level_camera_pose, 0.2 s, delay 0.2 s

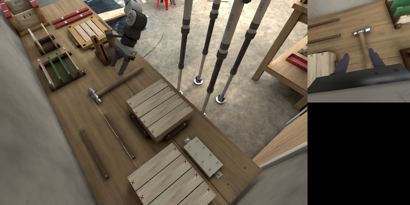R -208 564 560, -51 77 -39, -61 0 79, 60. Base. Camera 686, -6 84 54, 100 7 0
R448641390449577461439500579060 B500500500

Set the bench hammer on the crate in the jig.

R442644393448575459439501579060
